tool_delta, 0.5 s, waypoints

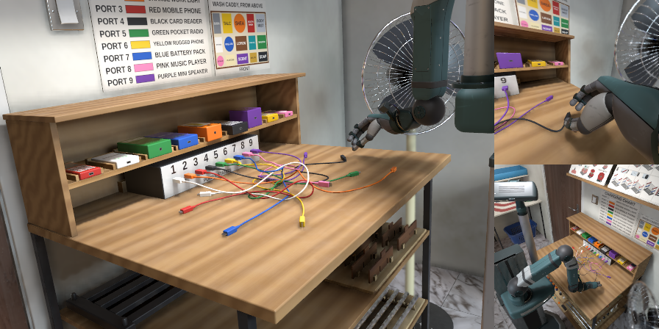R 286 280 1230, -69 69 23, 6 -27 96, 26, tips 15 26 124, 24 67 125, 6 68 125. Base. Camera 1117, -2 25 97, 100 8 0

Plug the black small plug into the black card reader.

R519518500524453457501t500500500 B500500500
